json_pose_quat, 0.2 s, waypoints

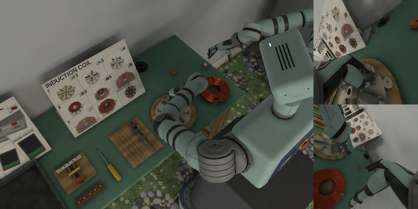R 434 -239 966, 0 0 -100, 82 57 0, 81, tips 13 -10 103, 20 89 104, 5 90 105. L 478 -1 788, 0 0 -100, -74 -68 0, 10, tips 12 -23 105, 13 -55 105, 6 -37 58. Base. Camera -51 561 1960, 41 -35 -84, -65 -76 0
{"right": {"position": [0.434, -0.239, 0.966], "rotation": [0.001, -0.466, -0.885, 0.000], "gripper": 0.081, "thumb": [0.013, -0.010, 0.103], "index": [0.020, 0.089, 0.104], "middle": [0.005, 0.090, 0.105]}, "left": {"position": [0.478, -0.001, 0.788], "rotation": [0.000, 0.916, -0.402, -0.002], "gripper": 0.010, "thumb": [0.012, -0.023, 0.105], "index": [0.013, -0.055, 0.105], "middle": [0.006, -0.037, 0.058]}, "base": [0.000, 0.000, 0.000]}

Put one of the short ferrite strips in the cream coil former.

{"left": {"gripper": 0.014, "thumb": [0.013, -0.020, 0.105], "index": [0.013, -0.057, 0.105], "middle": [0.006, -0.036, 0.058]}}
